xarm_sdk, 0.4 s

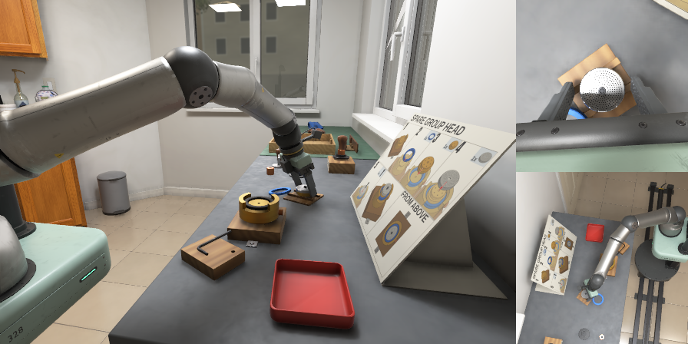R 530 566 35, 31 20 -93, 54 -84 0, 75. Base. Camera 541 -276 326, -18 94 -28, 98 19 0
arm.set_servo_cartesian([530.2, 565.5, 34.7, 179.9, -21.9, 33.0])
arm.set_gripper_position(581)
base.move(0.0, 0.0, 0.0)

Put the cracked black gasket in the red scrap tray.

arm.set_servo_cartesian([524.8, 554.5, 87.7, 180.1, -21.4, 30.0])
arm.set_gripper_position(272)
